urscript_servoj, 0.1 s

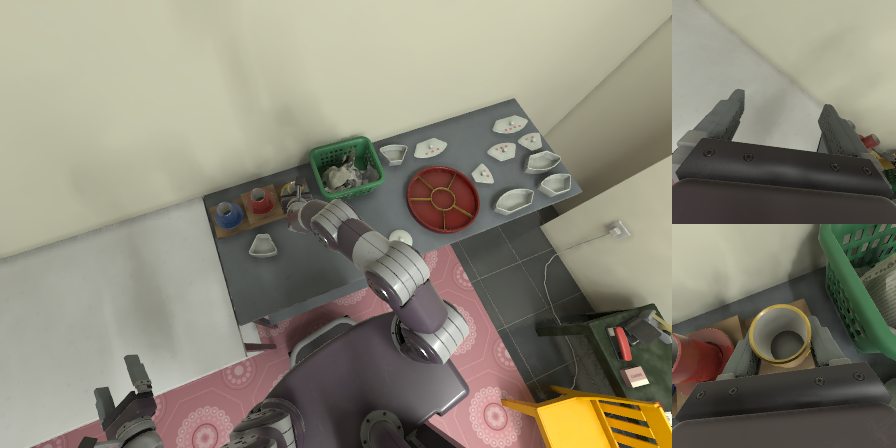R joints -12 55 42 59 53 -32 156, 634 -164 92, 71 -29 -64, -38 -93 0, 57. L joints 73 -1 77 94 -68 -70 -151, 343 448 272, 95 13 -28, 22 -92 33, 94. Torso joints 830. Base. Camera 154 20 1092, 28 -22 -93, -53 -85 4
servoj([-0.2093, 0.9585, 0.7339, 1.0378, 0.9213, -0.5670, 2.7163]) # right
rq_move(100) # right
servoj([1.2806, -0.0104, 1.3410, 1.6486, -1.1919, -1.2286, -2.6356]) # left
rq_move(0) # left
set_torso([0.830])
set_base([0.000, 0.000, 0.0000])

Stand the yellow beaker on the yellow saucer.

servoj([-0.1925, 1.0694, 0.6529, 0.9528, 0.9614, -0.5290, 2.6489]) # right
rq_move(127) # right
servoj([1.2830, -0.0099, 1.3412, 1.6483, -1.1941, -1.2302, -2.6358]) # left
